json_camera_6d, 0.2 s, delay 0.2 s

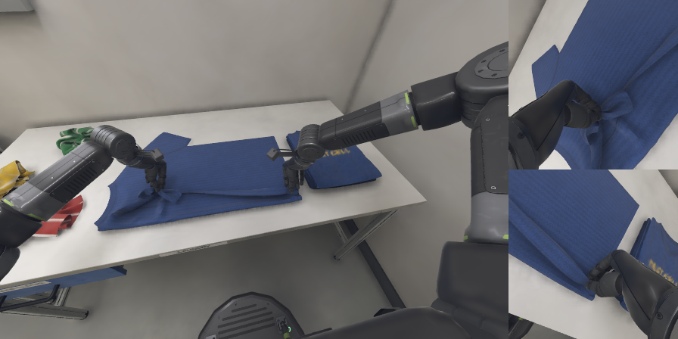R 128 66 648, 7 90 42, -19 -40 90, 0, tips 16 40 125, 21 54 127, 6 54 127, -13 47 121, -28 49 110. L -331 59 635, -9 88 47, -19 45 -87, 0, tips 17 -38 126, 22 -52 126, 5 -51 125, -13 -47 122, -27 -49 110. Base. Head -12 45. Camera 1364, 1 -67 -74
{"right": {"position": [0.128, 0.066, 0.648], "rotation": [-0.979, 0.140, -0.145, -0.190, -0.403, 0.895], "gripper": 0.000, "thumb": [0.016, 0.040, 0.125], "index": [0.021, 0.054, 0.127], "middle": [0.006, 0.054, 0.127], "ring": [-0.013, 0.047, 0.121], "little": [-0.028, 0.049, 0.110]}, "left": {"position": [-0.331, 0.059, 0.635], "rotation": [0.978, 0.166, -0.130, -0.192, 0.447, -0.874], "gripper": 0.000, "thumb": [0.017, -0.038, 0.126], "index": [0.022, -0.052, 0.126], "middle": [0.005, -0.051, 0.125], "ring": [-0.013, -0.047, 0.122], "little": [-0.027, -0.049, 0.110]}, "base": [0.000, 0.000, 0.000], "head": [-0.208, 0.785]}

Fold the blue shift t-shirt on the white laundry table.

{"right": {"position": [0.128, 0.066, 0.647], "rotation": [-0.979, 0.141, -0.145, -0.190, -0.402, 0.896], "gripper": 0.042, "thumb": [0.015, 0.016, 0.124], "index": [0.021, 0.075, 0.125], "middle": [0.004, 0.078, 0.126], "ring": [-0.013, 0.077, 0.122], "little": [-0.029, 0.077, 0.110]}, "left": {"position": [-0.330, 0.058, 0.635], "rotation": [0.977, 0.166, -0.131, -0.193, 0.447, -0.874], "gripper": 0.041, "thumb": [0.015, -0.016, 0.124], "index": [0.021, -0.077, 0.126], "middle": [0.004, -0.075, 0.125], "ring": [-0.014, -0.079, 0.123], "little": [-0.028, -0.078, 0.110]}, "base": [0.000, 0.000, 0.000], "head": [-0.208, 0.786]}
